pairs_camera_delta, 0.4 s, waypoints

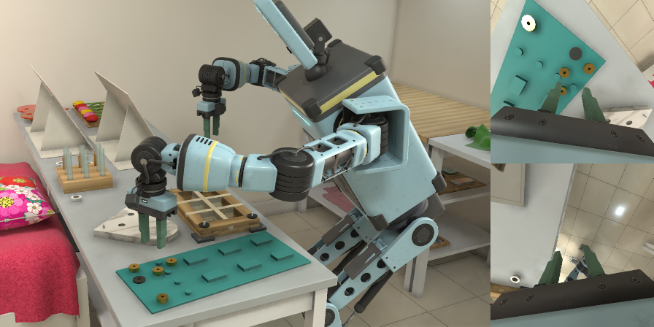R -119 -106 2109, -3 94 34, 54 -28 79, 40. L -213 176 1382, -2 94 35, -83 -21 51, 39. Base. Camera 727, 3 -94 -34

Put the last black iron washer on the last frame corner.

R: position x=+0 y=+0 z=+0 | L: position x=-25 y=+14 z=-42 rotation rx=+0.0 ry=-14.9 rz=-5.0 | base forward=+0 left=+0 turn_left=+0.0
